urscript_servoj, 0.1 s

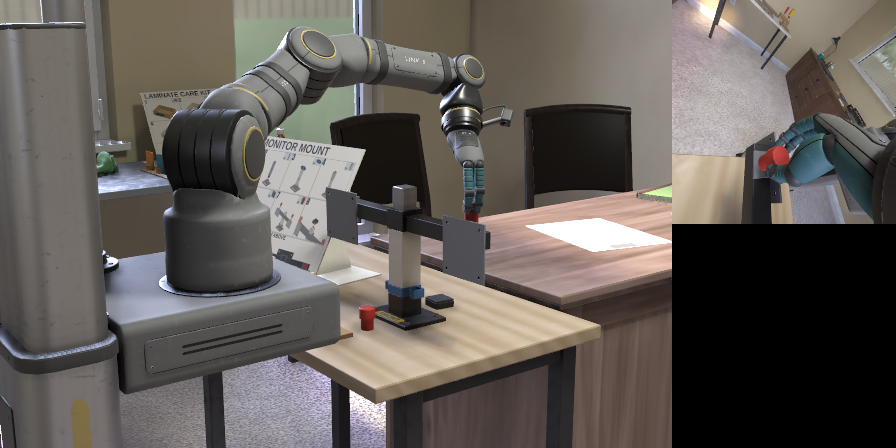R joints -38 65 -51 52 17 102 126, 526 61 231, 0 0 -100, -60 -80 0, 21, tips 12 22 104, 20 56 105, 5 56 105. Torso joints 589. Base. Camera -418 -994 514, 53 82 -22, 83 -55 -2
servoj([-0.6635, 1.1329, -0.8954, 0.9013, 0.2886, 1.7813, 2.2044])
rq_move(189)
set_thumb([0.012, 0.022, 0.104])
set_index([0.020, 0.056, 0.105])
set_middle([0.005, 0.056, 0.105])
set_torso([0.589])
set_base([0.000, 0.000, 0.0000])

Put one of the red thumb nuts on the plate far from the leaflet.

servoj([-0.6721, 1.1273, -0.8967, 0.9140, 0.2781, 1.7670, 2.1861])
rq_move(193)
set_index([0.020, 0.056, 0.106])
set_middle([0.005, 0.057, 0.105])
